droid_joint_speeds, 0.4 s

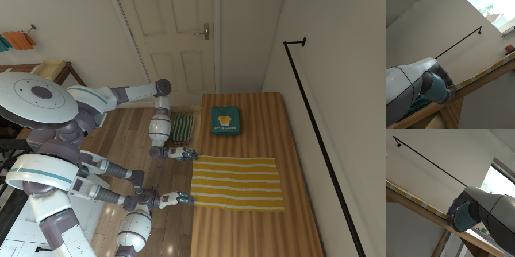R joints 81 50 -113 124 -54 -91 113, 597 -140 795, 82 1 -57, 57 0 82, 0, tips 22 53 151, 30 70 153, 6 67 152. L joints 85 47 -118 124 -53 -96 114, 598 129 795, 83 0 -56, -56 0 -83, 0, tips 22 -52 151, 29 -70 154, 7 -67 152. Torso joints 433. Base. Camera 764 -411 1886, -14 57 -81, 99 8 -12

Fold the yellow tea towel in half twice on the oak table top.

[0.16, 0.08, 0.05, 0.22, 0.49, 0.13, -0.16, 1.00, 0.000, 0.000, 0.000, 0.000, -0.005, 0.001, 0.002, -0.001, 0.002, 0.15, 0.09, 0.06, 0.22, 0.46, 0.16, -0.12, 1.00, 0.000, 0.000, 0.000, 0.000, 0.000, 0.000, 0.000, 0.000, 0.000, 0.002, 0.000, 0.000, 0.000]
